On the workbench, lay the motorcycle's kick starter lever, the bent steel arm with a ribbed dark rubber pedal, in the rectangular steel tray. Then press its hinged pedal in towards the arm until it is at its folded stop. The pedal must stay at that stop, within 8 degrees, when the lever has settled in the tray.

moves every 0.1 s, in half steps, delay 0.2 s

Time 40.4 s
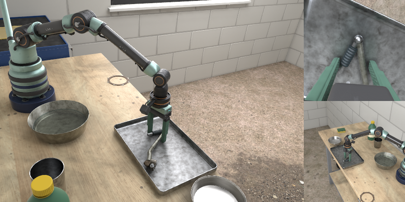C532 R515652426500600500573500432055

hold
R503500499500500500484
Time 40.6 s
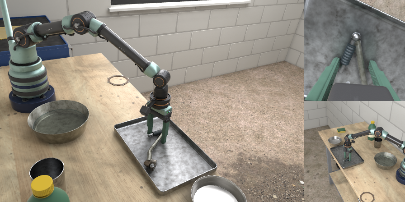C532 R515652425500600500573500432056

hold
hold
hold
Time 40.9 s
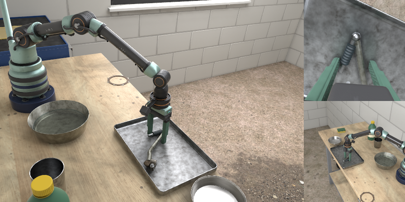C532 R515652425500600500573500432043

hold
hold
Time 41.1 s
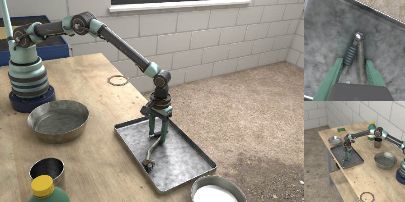C532 R515652425500600500573500432043

R497500501500500500515
hold
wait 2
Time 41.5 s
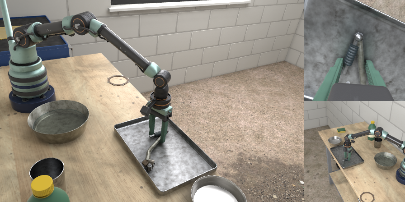C532 R515652425500600500573500432043

R502484501
R502460501
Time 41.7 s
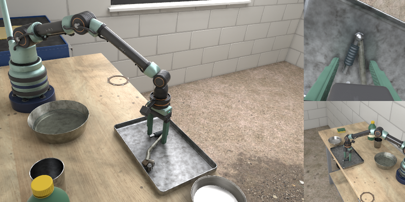C532 R515652425500600500573500432058

R501434498
R500414500
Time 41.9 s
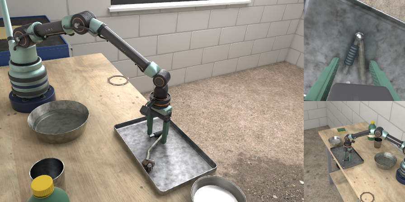C532 R515649425500600500573500432058

R500408500
R500418500
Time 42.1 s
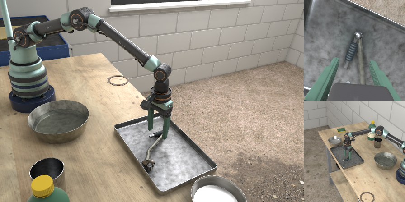C532 R515642425500600500573500432058

R500442500
R500472500
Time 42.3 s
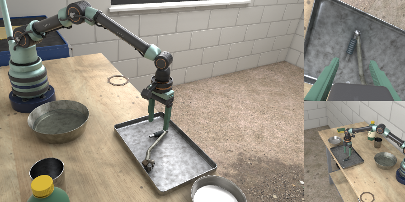C532 R515632425500600500573500432058

hold
hold
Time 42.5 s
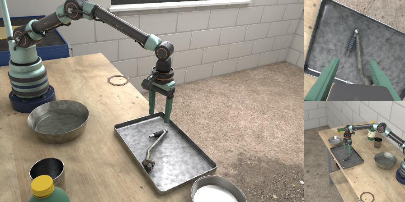C532 R515627425500600500573500432058

hold
hold
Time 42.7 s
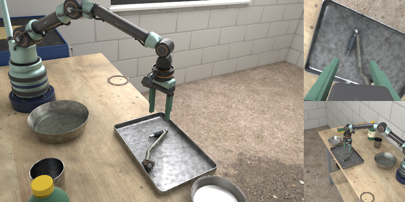C532 R515626425500600500573500432058

hold
hold
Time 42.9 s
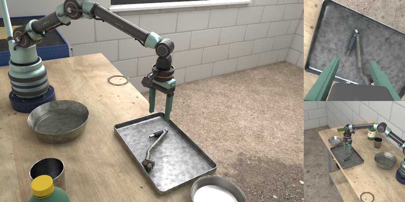C532 R515626425500600500573500432058

hold
hold
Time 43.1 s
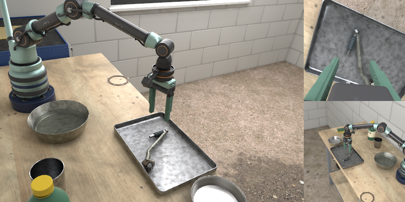C532 R515626425500600500573500432058

hold
hold
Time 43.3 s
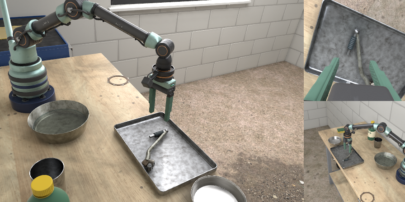C532 R515626425500600500573500432058

done
